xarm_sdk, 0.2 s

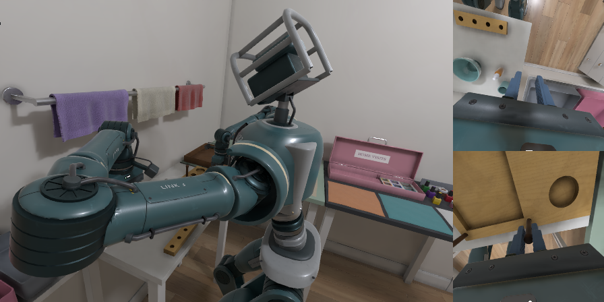R 308 -280 74, 0 0 -100, 0 -100 0, 15. L 350 270 206, 1 0 -100, 0 100 0, 30. Base. Camera -52 633 586, 32 -88 -36, -92 -38 10
right.set_servo_cartesian([307.8, -279.5, 73.6, 180.0, 0.0, 0.2])
right.set_gripper_position(114)
left.set_servo_cartesian([350.5, 270.3, 206.2, -179.8, 0.6, -180.0])
left.set_gripper_position(230)
base.move(0.0, 0.0, 0.0)

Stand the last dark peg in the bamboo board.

right.set_servo_cartesian([307.8, -279.5, 67.6, 179.9, 0.0, 0.2])
right.set_gripper_position(73)
base.move(-0.1, 0.0, 0.0)
